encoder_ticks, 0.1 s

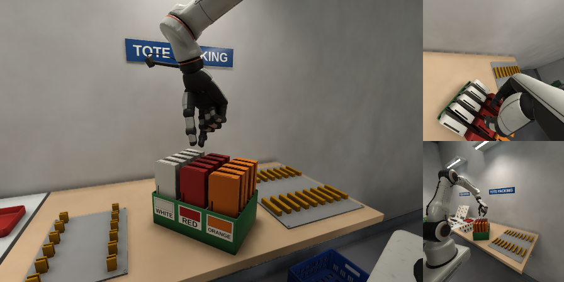R joints -10 22 87 -48 89 56, 627 46 249, -24 23 -94, 33 -90 -30, 11, tips 21 43 177, 23 89 178, 8 62 105, -14 57 93, -30 56 84. Torso joints 542. Base. Camera 146 399 395, 74 -63 -24, -64 -77 2
1936,2303,3036,1506,3063,2684,11,21,43,177,23,89,178,8,62,105,-14,57,93,-30,56,84,542,0,0,2048

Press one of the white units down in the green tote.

2007,2290,3042,1617,2996,2634,12,21,43,177,23,89,178,7,62,105,-14,57,94,-30,56,84,542,0,0,2048
